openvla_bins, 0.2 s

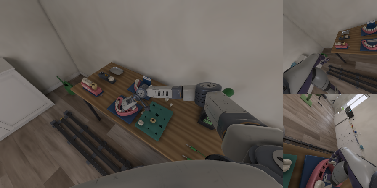R -99 115 736, -13 44 89, -90 33 -29, 27, tips 15 18 124, 15 76 126, 6 43 74, -10 40 66, -22 39 59. L -510 44 285, 0 65 76, 19 75 -64, 96, tips 15 12 123, 21 -106 124, 4 -106 125, -13 -107 122, -28 -104 102. Base. Head -11 50. Camera 744, 0 -65 -76

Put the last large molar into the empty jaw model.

164 147 113 137 100 102 71 128 128 128 128 128 128 128 128 128 128 128 128 128 128 128 128 128 128 128 128 128 255 128 128 128 128 128 128 128 128 128 128 128 128 128 128 128 128 128 128 128 128
